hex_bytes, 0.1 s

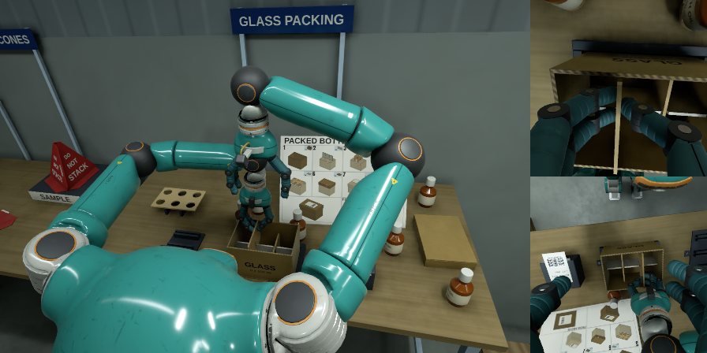R -41 458 615, 0 100 0, -96 0 29, 94, tips 0 -56 146, 12 55 147, -12 55 147. L -72 707 763, -5 100 -1, 97 5 -24, 0, tips 0 9 145, 12 -8 146, -12 -8 147. Base. Camera 1681, -4 57 82, 100 6 0

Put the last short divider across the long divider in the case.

8008008008008008004D58008008008008008008008008007FB801863800800800FFF80080080080080080080080C7F6800800800
